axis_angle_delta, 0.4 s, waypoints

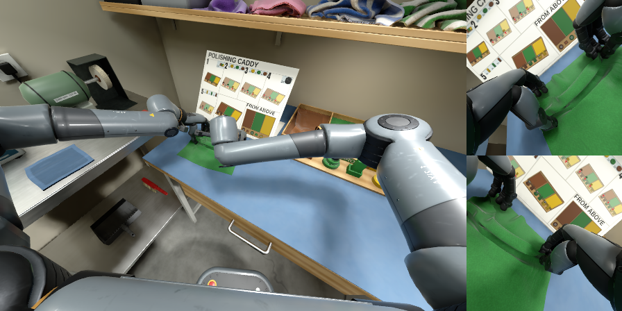R 562 41 837, 3 0 -100, 95 -31 3, 0, tips 16 45 120, 25 58 124, 6 58 125, -13 52 121. L 634 186 840, 6 -7 -100, -82 56 -9, 59, tips 17 -6 124, 27 -80 125, 6 -83 125, -16 -80 121. Base. Head 5 49. Camera 127 6 1297, 66 5 -75, 8 -100 0

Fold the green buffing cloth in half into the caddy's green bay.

right position: 0.0 0.0 -0.2; rotation: -0.01 0.98 0.18 0.2; thumb: 0.5 2.7 -1.5; index: -0.2 -2.2 -1.0; middle: 0.0 -1.2 -0.5; ring: 0.0 0.0 0.0
left position: 0.7 -0.1 -0.3; rotation: -0.52 -0.83 -0.23 0.4; gripper: 2.8; thumb: 0.1 -2.7 -0.3; index: -0.1 1.6 -0.2; middle: 0.0 0.9 -0.1; ring: 0.0 0.6 0.0
base: 0.0 0.0 0.0
